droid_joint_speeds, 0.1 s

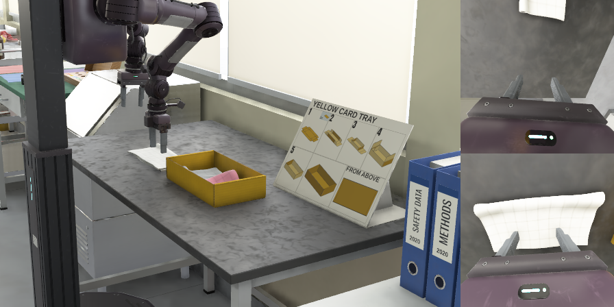R joints 81 -6 -129 95 -53 -12 11, 293 43 848, 0 0 -100, -1 -100 0, 78. L joints 96 73 -125 123 -68 -10 47, 313 308 951, -9 0 -100, -100 1 9, 59. Torso joints 859. Base. Camera -740 -2163 1523, 50 82 -28, 86 -51 0

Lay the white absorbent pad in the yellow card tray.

[-0.32, 0.06, 0.02, -0.24, 0.00, -0.17, -0.25, 0.29, 0.00, 0.00, 0.00, 0.00, 0.01, -0.01, 0.00, 0.47, 0.002, 0.000, 0.000, 0.00]
